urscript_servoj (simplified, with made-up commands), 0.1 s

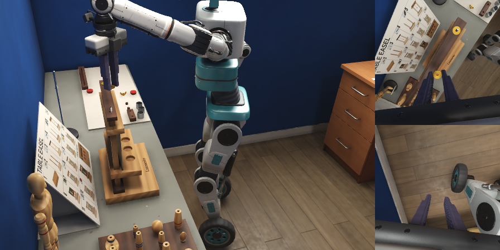R joints -40 26 -16 76 -163 31 14, 20 -340 467, 0 0 -100, 0 100 0, 36. L joints 150 64 -132 60 -76 114 138, 400 578 1211, -1 -1 -100, -52 -85 1, 23. Torso joints 396. Base. Camera 127 1608 1728, 2 -84 -54, -100 -4 3
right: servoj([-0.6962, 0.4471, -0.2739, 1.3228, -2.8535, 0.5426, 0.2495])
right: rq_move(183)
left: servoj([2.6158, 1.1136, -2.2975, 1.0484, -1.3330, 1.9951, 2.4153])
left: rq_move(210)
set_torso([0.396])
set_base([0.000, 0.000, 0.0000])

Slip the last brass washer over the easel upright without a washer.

right: servoj([-0.6970, 0.4479, -0.2734, 1.3242, -2.8535, 0.5438, 0.2500])
left: servoj([2.5675, 1.0740, -2.3147, 0.8490, -1.3742, 1.9814, 2.2915])
left: rq_move(254)
set_base([0.000, 0.000, 0.0003])
